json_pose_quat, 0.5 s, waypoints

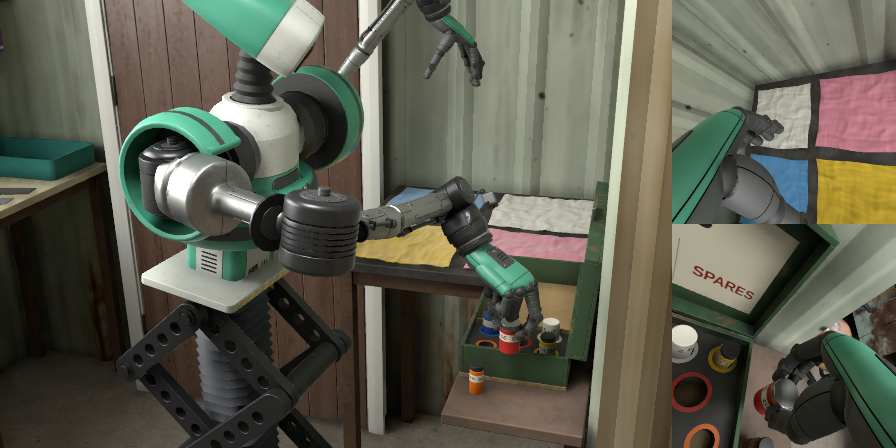R 490 9 895, 1 0 -100, 98 -20 0, 25, tips 15 28 124, 24 67 125, 6 68 125, -10 43 56, -22 42 51. L 191 589 1172, -15 -13 -98, -76 -62 20, 96, tips 15 12 123, 21 -106 124, 4 -106 125, -13 -107 122, -28 -104 102. Base. Camera 770 -1115 1487, -43 83 -34, 89 45 -3
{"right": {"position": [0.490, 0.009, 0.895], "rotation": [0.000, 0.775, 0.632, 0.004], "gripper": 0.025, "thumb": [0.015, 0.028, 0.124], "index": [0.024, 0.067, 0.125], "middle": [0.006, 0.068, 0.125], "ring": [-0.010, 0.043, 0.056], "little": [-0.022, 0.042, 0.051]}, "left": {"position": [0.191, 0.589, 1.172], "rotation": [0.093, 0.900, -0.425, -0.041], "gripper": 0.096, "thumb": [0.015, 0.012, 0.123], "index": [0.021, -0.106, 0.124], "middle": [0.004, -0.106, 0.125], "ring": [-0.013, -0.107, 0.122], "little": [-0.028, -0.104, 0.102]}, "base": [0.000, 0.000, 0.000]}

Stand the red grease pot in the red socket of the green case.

{"right": {"position": [0.488, 0.069, 0.895], "rotation": [0.000, 0.713, 0.701, 0.000], "gripper": 0.010, "thumb": [0.016, 0.043, 0.120], "index": [0.023, 0.060, 0.123], "middle": [0.005, 0.060, 0.122], "ring": [-0.011, 0.043, 0.055], "little": [-0.022, 0.041, 0.051]}, "left": {"position": [0.191, 0.590, 1.172]}}
